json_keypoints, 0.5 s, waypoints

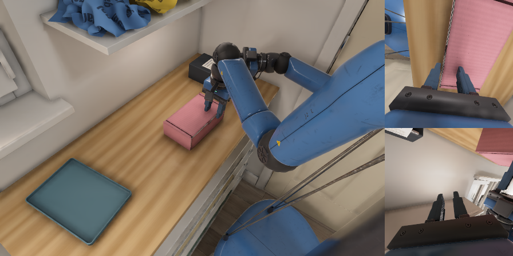R 563 -100 181, 71 71 -2, -65 65 -39, 24. L 471 32 77, 5 1 -100, 99 14 5, 40. Base. Camera 93 560 674, 45 -51 -73, -70 -71 6
{"right": {"points": [477.8, -184.9, 183.5, 577.0, -114.2, 189.9, 548.4, -86.0, 172.7]}, "left": {"points": [464.7, 30.5, 197.0, 500.2, 35.7, 78.7, 441.0, 27.5, 75.7]}, "base": [0.0, 0.0, 0.000]}

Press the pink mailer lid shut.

{"right": {"points": [486.5, -200.6, 191.0, 601.6, -160.7, 185.6, 581.1, -123.8, 197.0]}, "left": {"points": [470.6, 31.5, 191.2, 500.3, 35.7, 71.2, 441.0, 27.5, 71.1]}, "base": [-0.2, 0.1, 0.001]}
